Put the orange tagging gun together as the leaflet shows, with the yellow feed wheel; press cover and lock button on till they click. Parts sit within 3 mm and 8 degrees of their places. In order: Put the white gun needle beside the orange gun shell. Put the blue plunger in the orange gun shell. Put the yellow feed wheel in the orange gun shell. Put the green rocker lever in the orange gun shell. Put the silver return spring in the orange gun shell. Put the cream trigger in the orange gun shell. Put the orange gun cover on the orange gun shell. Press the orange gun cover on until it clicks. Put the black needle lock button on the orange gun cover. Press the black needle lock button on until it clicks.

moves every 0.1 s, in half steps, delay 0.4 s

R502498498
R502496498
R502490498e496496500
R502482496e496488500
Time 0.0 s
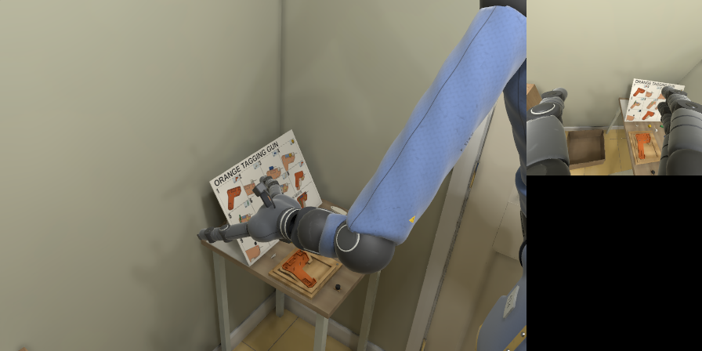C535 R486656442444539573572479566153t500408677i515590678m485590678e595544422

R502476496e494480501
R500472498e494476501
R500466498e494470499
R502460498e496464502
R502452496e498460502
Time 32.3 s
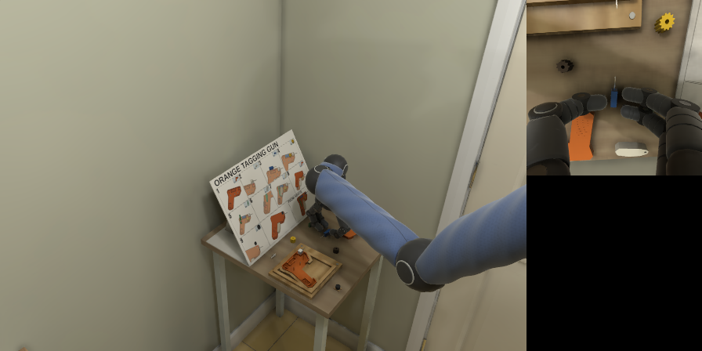C535 R550763548498600500429498571021t500478658i515521660m485521660e588688433

Rt500503500i500495500m500495500
Rt500502500i500495500m500495500
Rt500503500i500495500m500495500
Rt500503500i500495500m500495500
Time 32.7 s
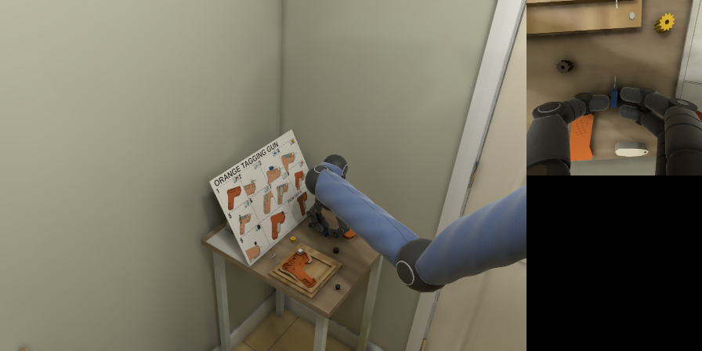C535 R550763548498600501429498571013t500482658i515518660m485518660e588688433

Rt500504500i500495500m500495500
Rt500499500i500499500m500499500
Rt500501499i500499499m500499499
Rt500501498
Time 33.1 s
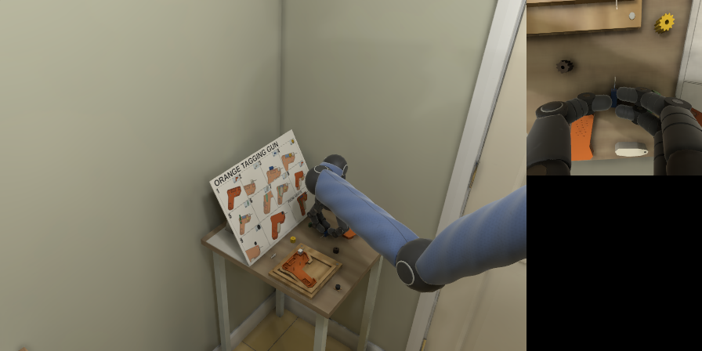C535 R550763548498600501429498571004t500485658i515512660m485512660e588688433

Rt500503499i500498499m500498499
R500492498
R500482498
R502470498
R502462496
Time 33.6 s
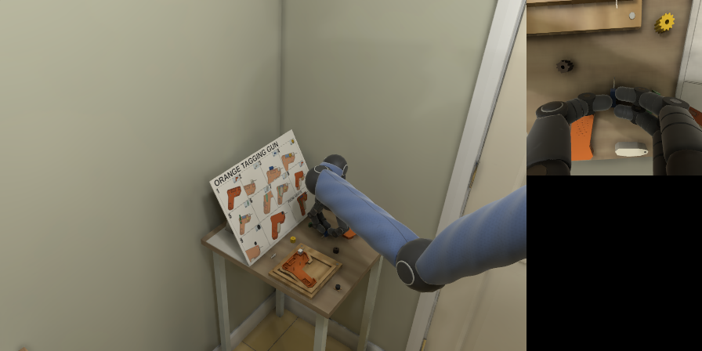C535 R550763548498600501430498571003t500485659i515511660m485511660e588688433

R502462496
R502476498
R502488498
hold
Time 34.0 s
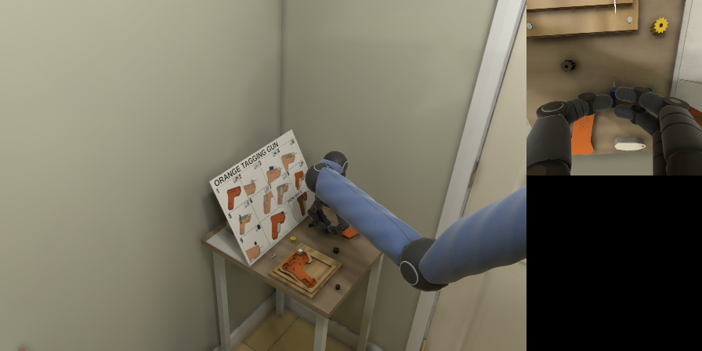C535 R550759548498600501430498571003t500485659i515511660m485511660e590688433

hold
hold
hold
Re497502494
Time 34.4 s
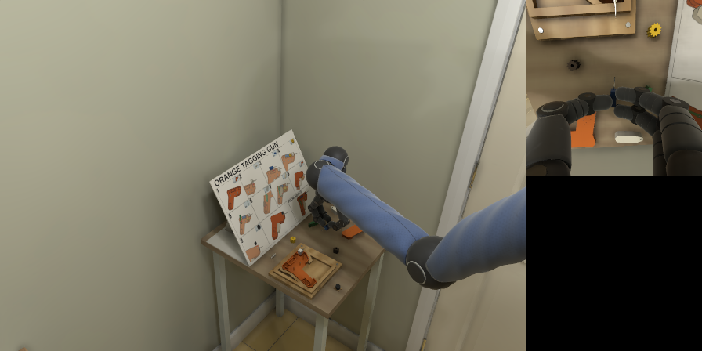C535 R550756548498600501430498571003t500485659i515511660m485511660e594688435

Re503508486
Re503510484
Re501508486
Re499506486
R502496498e499506488
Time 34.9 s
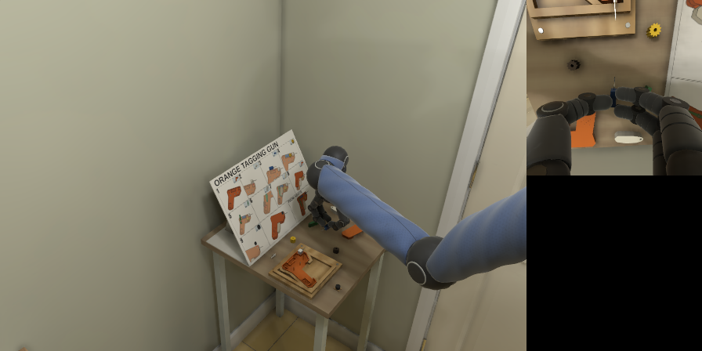C535 R550756548498600501430498571003t500485659i515511660m485511660e595689434

Re499506488
hold
Re499504492
hold
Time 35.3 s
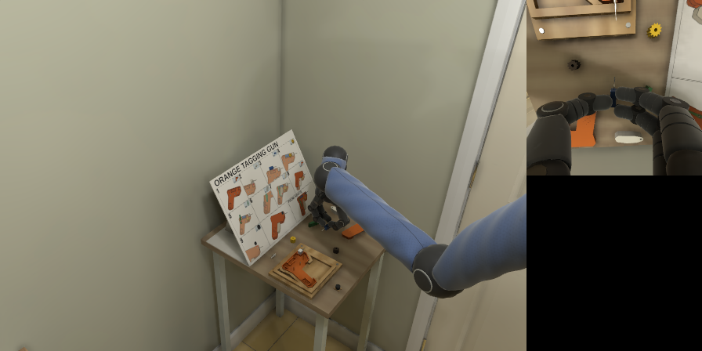C535 R550756548498600500430498571003t500485659i515511660m485511660e598691431

Re498502496
hold
hold
R502496498e498500500
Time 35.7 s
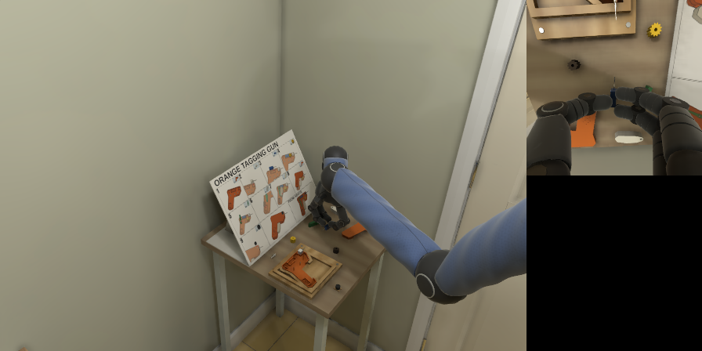C535 R550756548498600501430498571003t500485659i515511660m485511660e599693428

Re498500500
hold
R502496498500500500500
hold
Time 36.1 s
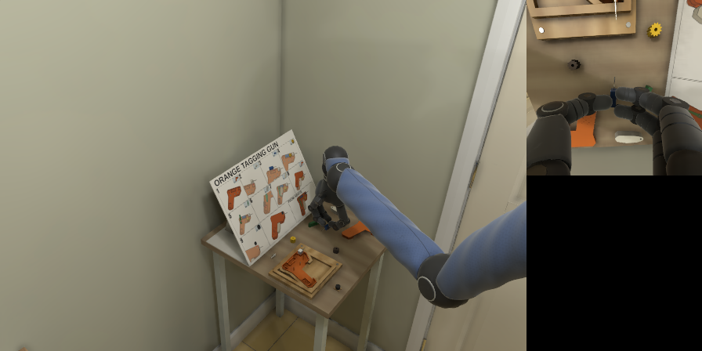C535 R550756548498600501430498571003t500485659i515511660m485511660e599694427

hold
Re495490514
R502496498
Re494488520
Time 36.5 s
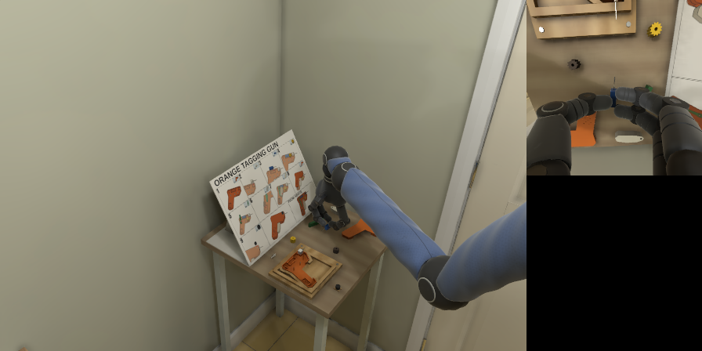C535 R550756548498600501430498571003t500485659i515511660m485511660e600694426

hold
Re496486524
R502496498500500498500e495480530
R502492498502506498500e493482528
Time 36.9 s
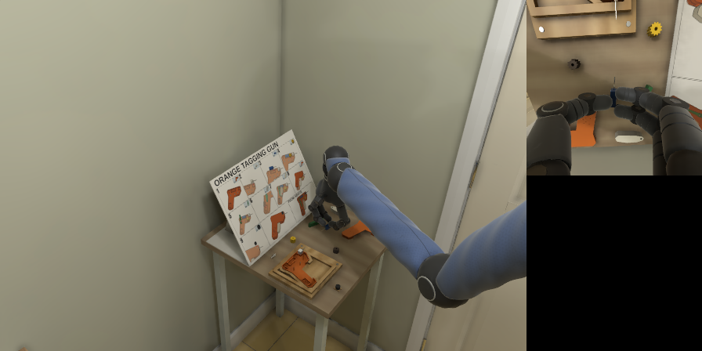C535 R550756548498600501430498571003t500485659i515511660m485511660e599694427

R498484496504520500500e497494508
R497484492506540503500t500503498m500499500e505508486
R495486489510560503500e514514475
R493490487512570503500e523516472
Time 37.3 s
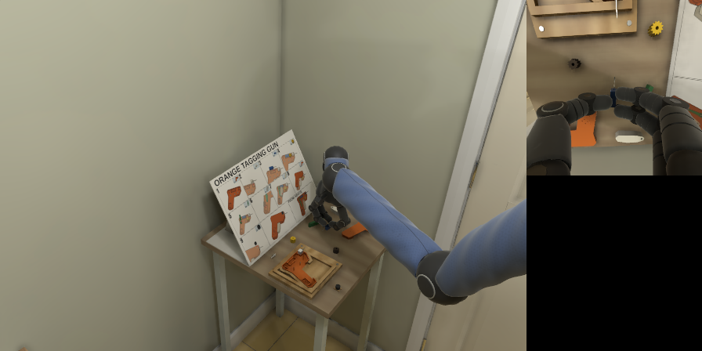C535 R550756548498600501430498571003t500485659i515511660m485511660e599692429

R493492487514576505500e528514475
R491494487515580507500e532514477
R491496487515580509500e536512481
R491494487517586514500e538512485
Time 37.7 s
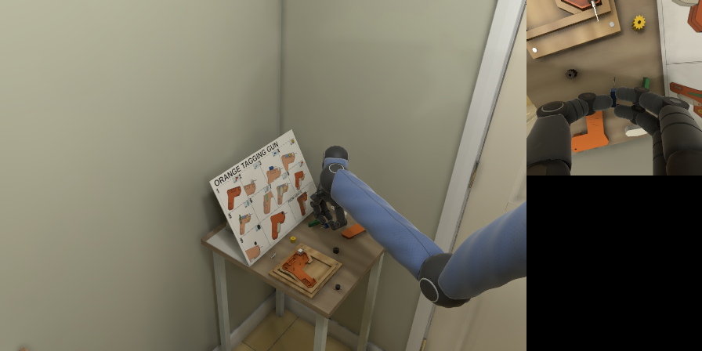C535 R549754547498600506453494588003t500486659i515511660m485511661e601695426

R492494481518600518500
R490492479522612524500
R490490479522614526500
R490490481522602526500
